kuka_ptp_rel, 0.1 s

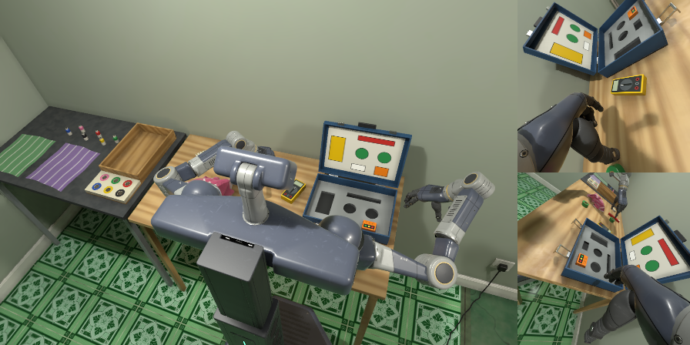R joints 70 71 -56 62 94 -106 -82, 450 -448 153, 0 0 -100, 28 96 0, 96, tips 15 -12 123, 21 106 124, 4 106 125, -13 107 122, -28 104 102. L joints 57 72 -83 95 80 -63 -34, 521 192 110, 17 13 -98, -44 90 4, 53, tips 15 0 124, 15 -93 125, 6 -43 74, -10 -40 66, -21 -39 60. Torso joints 548. Base. Camera -428 -274 1250, 59 32 -74, 37 -92 -10

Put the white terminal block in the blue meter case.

L: PTP_REL {A1 2.05, A2 0.13, A3 0.55, A4 -1.92, A5 0.92, A6 -0.06, A7 -3.28}
L: GRIP(52.8)
